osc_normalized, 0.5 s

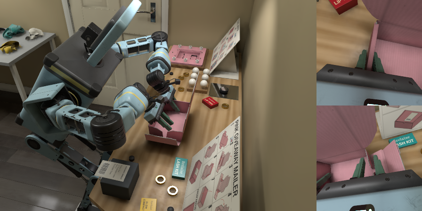R 516 -114 106, 70 -1 -71, -7 -100 -5, 26. L 526 124 24, 58 -2 -81, -9 -100 -4, 18. Base. Camera 627 -961 844, -15 79 -59, 98 19 0

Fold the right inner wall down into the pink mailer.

[-0.085, -0.273, 0.225, 0.212, 0.504, 0.065, 0.54, -0.002, -0.002, 0.009, -0.005, -0.001, 0.005, 0.80, 0.000, 0.000, 0.000]
